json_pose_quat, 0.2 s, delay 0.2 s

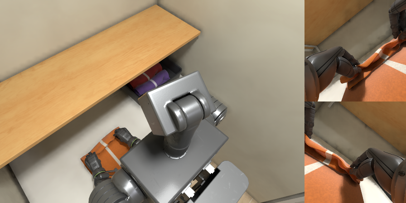R 422 5 41, 68 17 -71, 71 5 70, 0, tips 13 29 104, 18 42 106, 3 42 107, -10 39 103, -24 40 92. L 412 160 41, 68 -17 -71, -71 6 -70, 0, tips 14 -29 104, 18 -42 106, 3 -40 106, -11 -38 102, -23 -40 92. Base. Camera -37 185 1078, 39 -40 -83, -69 -73 3
{"right": {"position": [0.422, 0.005, 0.041], "rotation": [0.216, 0.613, 0.692, 0.313], "gripper": 0.000, "thumb": [0.013, 0.029, 0.104], "index": [0.018, 0.042, 0.106], "middle": [0.003, 0.042, 0.107], "ring": [-0.010, 0.039, 0.103], "little": [-0.024, 0.040, 0.092]}, "left": {"position": [0.412, 0.160, 0.041], "rotation": [0.217, -0.611, 0.694, -0.312], "gripper": 0.000, "thumb": [0.014, -0.029, 0.104], "index": [0.018, -0.042, 0.106], "middle": [0.003, -0.040, 0.106], "ring": [-0.011, -0.038, 0.102], "little": [-0.023, -0.040, 0.092]}, "base": [0.000, 0.000, 0.000]}

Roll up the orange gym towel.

{"right": {"position": [0.414, 0.005, 0.033], "rotation": [0.199, 0.621, 0.700, 0.293], "thumb": [0.019, 0.070, 0.078], "index": [0.014, 0.017, 0.091], "middle": [0.005, 0.026, 0.098], "ring": [-0.010, 0.039, 0.102]}, "left": {"position": [0.405, 0.160, 0.032], "rotation": [0.199, -0.615, 0.704, -0.293], "gripper": 0.001, "thumb": [0.019, -0.069, 0.078], "index": [0.014, -0.016, 0.090], "middle": [0.005, -0.027, 0.098]}}
